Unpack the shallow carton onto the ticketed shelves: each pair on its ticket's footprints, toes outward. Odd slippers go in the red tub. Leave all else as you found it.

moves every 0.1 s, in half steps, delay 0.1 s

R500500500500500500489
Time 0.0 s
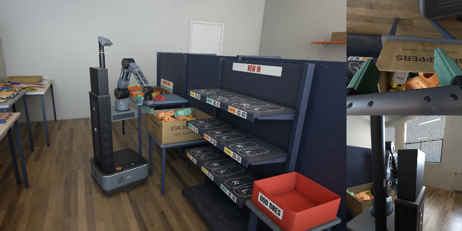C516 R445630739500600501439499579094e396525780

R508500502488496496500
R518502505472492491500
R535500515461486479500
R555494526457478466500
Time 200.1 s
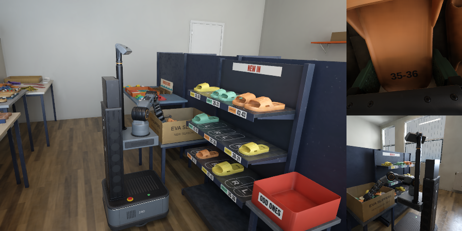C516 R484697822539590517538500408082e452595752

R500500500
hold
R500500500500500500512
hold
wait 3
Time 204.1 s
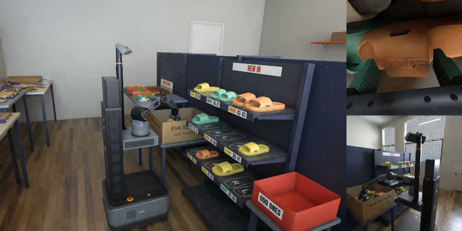C516 R507683831501595531409513461091e472600746

hold
R500498500500500500460
R500498500500500500460
R500500500500500500460
hold
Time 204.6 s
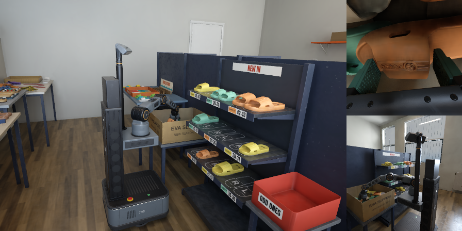C516 R507684831500595531409513461091e472601747

hold
R500498500500500500460
R500498500500500500460
R500500500500500500490
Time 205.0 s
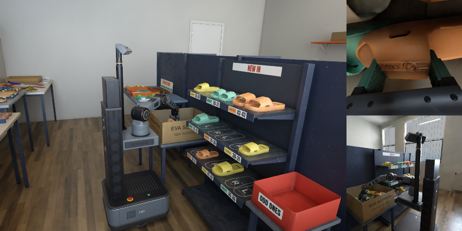C516 R507684831500595531409513461070e472601747

R500496498500500500490
R500476498500500500490
R502454498
R502438496
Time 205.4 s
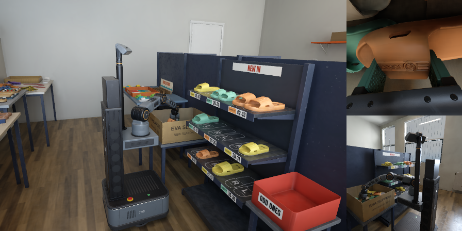C516 R507681831501595531409513461069e472600746

R502434494
R502456496
hold
R500500500
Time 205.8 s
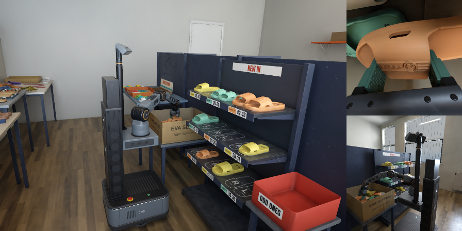C516 R507670830500595531409513461069e471592744

hold
hold
hold
R502470498
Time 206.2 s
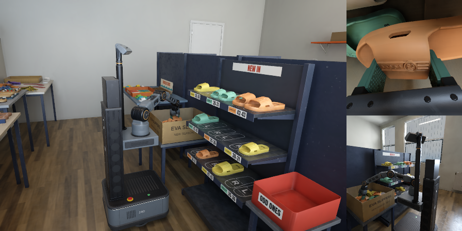C516 R507670830500595531409513461069e471592744

R502438496
R504406492500502500500
R506392488500504502500
R508378476498510504500
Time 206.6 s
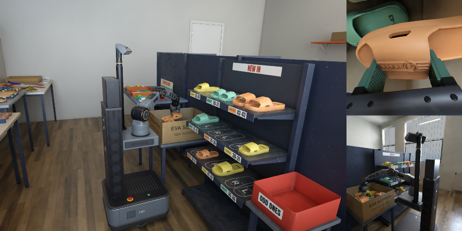C516 R508656829501595531408513462069e470585742

R506376460494514506500
R504386438490524508500
R504400418488532512500
R502422402488540514500
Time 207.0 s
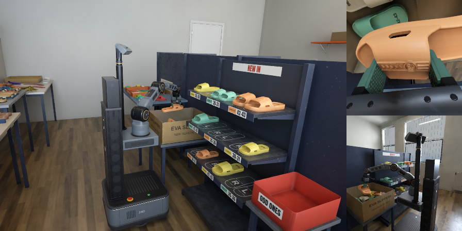C516 R509630819500596526403507475069e468571734

R502440390486546514500
R498454384486550516500
R496462382488552516500
R494470382492552516500
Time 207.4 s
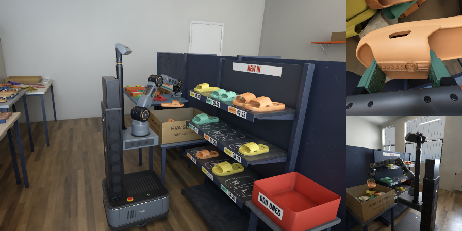C516 R509618795497598519401495509069e464556719

R492476380494552516500
R490480378494552516500
R490484378496554516500
R492490376498554514500
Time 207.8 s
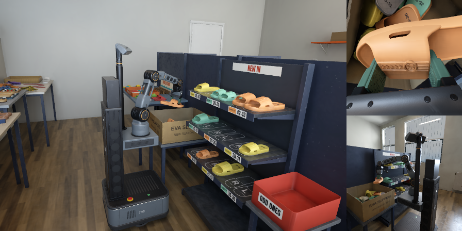C516 R507613769493598517413486546069e457545702

R496494376498556514500
R498498374498556512500
R504502374498558512500
R508506374496558510500
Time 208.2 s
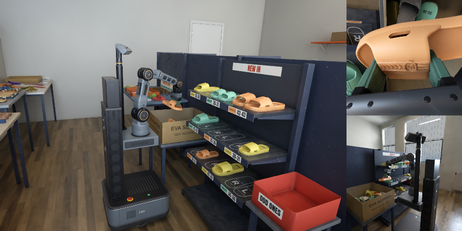C516 R506611743491598520440479577069e447539686

R512510374494560506500
R516512374492560504500
R522514376490558502500
R526516376490558502500
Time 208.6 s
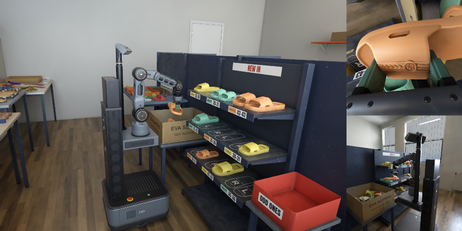C516 R509613716496598519480480596069e437538678

R526516376490560498500
R526516376490560496500
R526518378492558494500
R528520378494558490500
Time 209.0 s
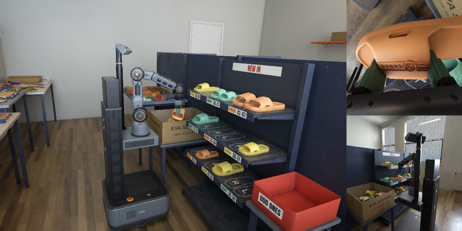C516 R514616690504599513522486596069e433538678

R528522376496558488500
R524522376496558486500
R522524376496558482500
R520524376496560480500
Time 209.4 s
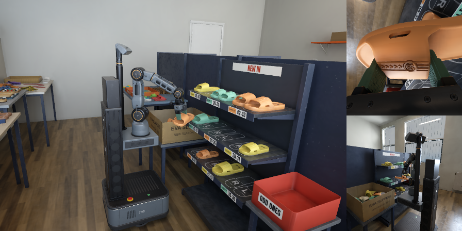C516 R520621664517598506559485579069e435538679

R522524376496560480500
R524524384494558480500
R528524400494552480500
R536522438496536486500
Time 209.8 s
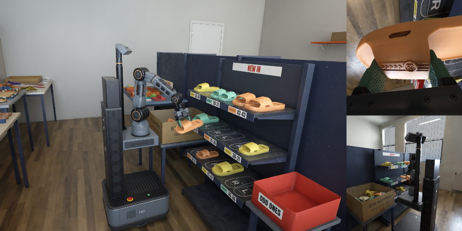C516 R524626639531595493584476548069e441538676

R540518476498518492500
R528512498
hold
R500500500
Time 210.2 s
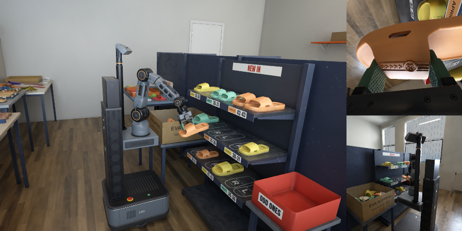C516 R531629634535593487588472538069e448539673

hold
R504500502
R528502512
R554506522
R578510532
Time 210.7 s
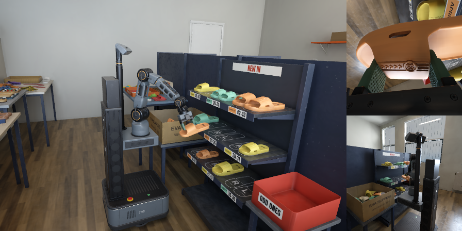C516 R533629635535593487588472538069e450540672

R588512536
R588512538
R580510534
R564512526
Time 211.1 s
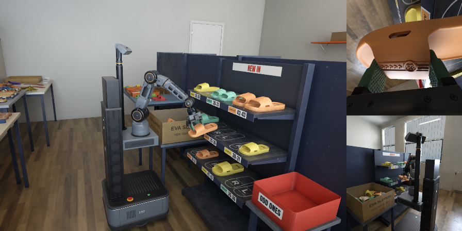C516 R551632642534593487589473538069e463543670

R546514520
R528512512
R518510508500502500521
hold
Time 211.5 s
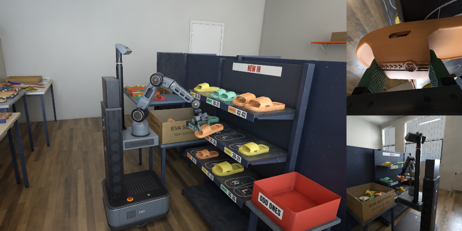C516 R561635647535593487588472538069e472547670

hold
R500498500
hold
R500500500
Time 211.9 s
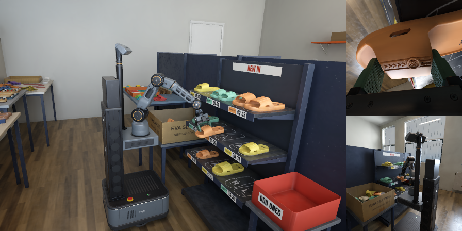C516 R562635647534593487589473537084e474548670

R498498500502498498500
R500494502510494490500
R502488504520492482500
R502482504526490476500
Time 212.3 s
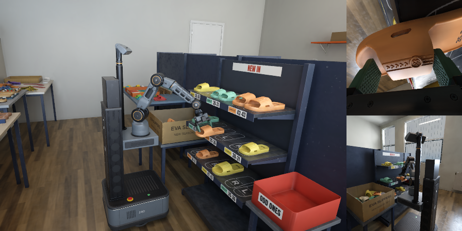C516 R563635647537592491587469538090e472547669

R502480504528490472500
R502478502528490470500
R500478502530492468500
R500478502530492464500
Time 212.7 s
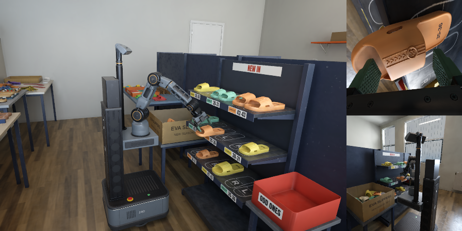C516 R563631648555583511576445535090e468545667

R502478500528492462500
R510482502522494468500
R522488508516498476500
R540494516
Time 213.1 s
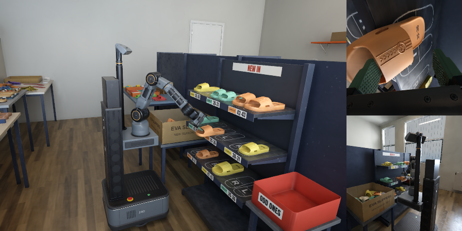C516 R563627648572563529558422525090e466545664

R554496522502500496500
R558500526
R558500526
R560498526
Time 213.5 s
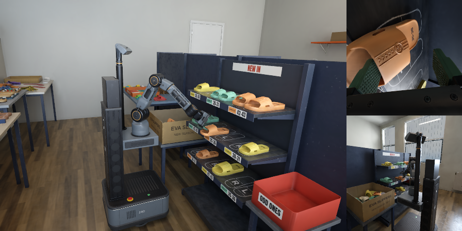C516 R574626652576558531554418522090e472548663

R558498524
R548500520
R534500514
R518500508
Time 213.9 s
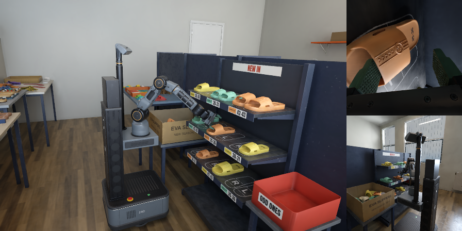C516 R586626657575558531554419522090e480552664

hold
hold
hold
R476492490500498498500
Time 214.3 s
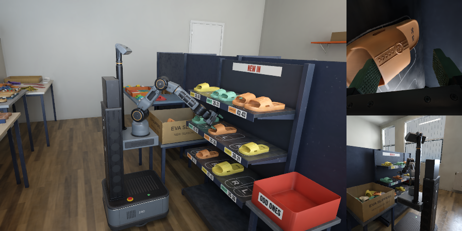C516 R588626658576558531554418522090e481553664

R452484482
R432476472
R422476474502498502500
R402478500504490510500
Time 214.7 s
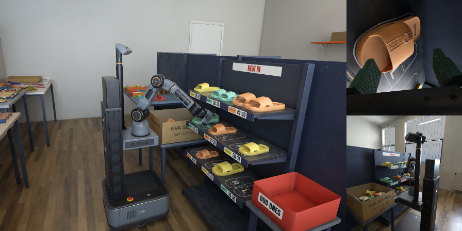C516 R577622654576557532553418522090e475549664

R388482534506482520500
R386488564508478530500
R392496584506476536500
R398502598504476540500
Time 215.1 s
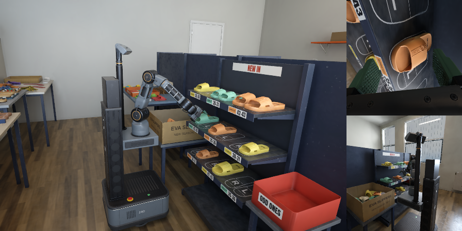C516 R554619663561566543562426525090e459542668

R402502602500476542500
R404500602496476544500
R406496602492478544500
R410490602488482542500
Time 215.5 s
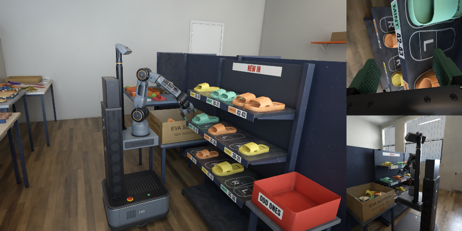C516 R533619684531580551576447538090e447539676

R412486600486486542500
R418480598484488542500
R424478598480492540500
R432476600474496536500
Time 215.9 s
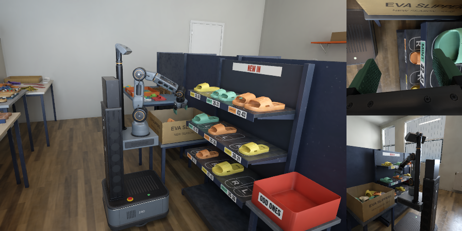C516 R515615706500590543583476550090e437538678

R440476600472500532500
R448478602468504528500
R456480604466508526500
R478488610468510520500
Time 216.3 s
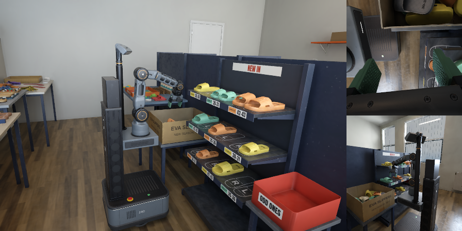C516 R503611727480595521586507551090e440538679

R504498612470514516500
R522508612474516514500
R532516608476516514500
R538522598480518514500
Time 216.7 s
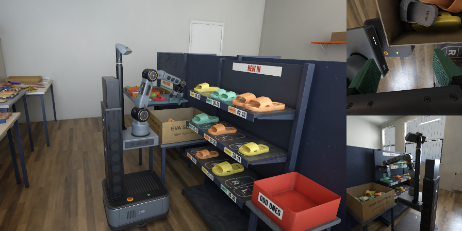C516 R504610750469595503588527538090e455542692

R542526590482520514500
R546528580486522516500
R548530570488522518500
R552530556490520520500
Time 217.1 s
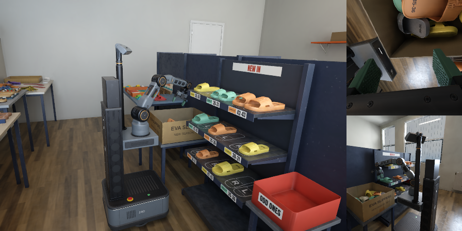C516 R513616768458591496588542521090e472554711

R554530546494518518500
R556536536498518516500
R554542528500516514500
R552566520502512510500
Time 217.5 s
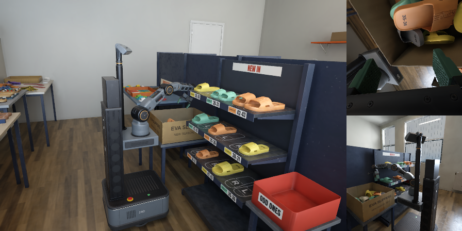C516 R525622777446584499584554507090e487574721

R546592512506510506500
R532610506
R518616500504502500500
R506616496
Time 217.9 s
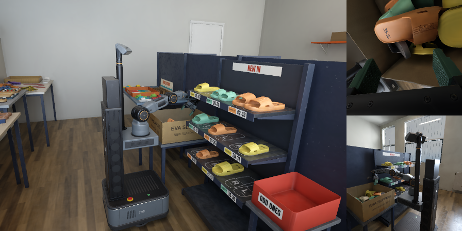C516 R533642779443582504582557504090e496592725

R500606492
R490582494
R484556498500500498500
R488526500
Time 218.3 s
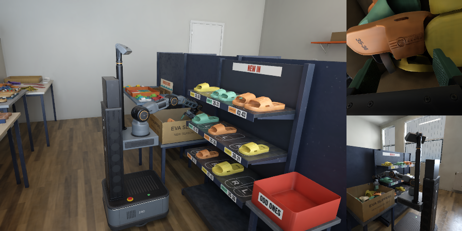C516 R532663778443582505582557504090e497598725

hold
hold
hold
hold
R492518508498500502500
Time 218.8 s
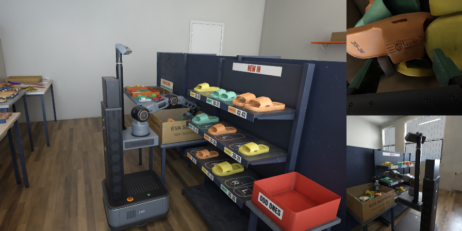C516 R531665778443582505582557504090e497597725

R482536514498498506500
R476540512
R478532506
R482524504
